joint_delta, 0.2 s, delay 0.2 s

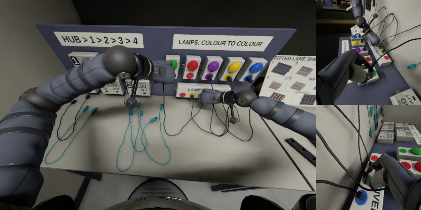R joints 61 71 -73 108 87 -26 -72, 582 -267 882, 74 -5 -67, 7 100 0, 4, tips 15 32 124, 16 58 125, 7 45 63, -10 43 56, -22 42 51. L joints 81 30 -63 122 58 -69 -20, 501 -25 1069, 74 -5 -67, 7 100 0, 4, tips 16 -33 124, 17 -59 126, 6 -46 62, -10 -43 56, -22 -42 50. Torso joints 621. Base. Head 0 48. Camera 129 0 1331, 67 0 -74, 0 -100 0

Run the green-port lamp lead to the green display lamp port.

R501489503480518496478496t501516495i503484494m500500500r500500500l501500501 L499499499497500502498496t503482494i502518493m500500500r500501501l500500500 B500500500
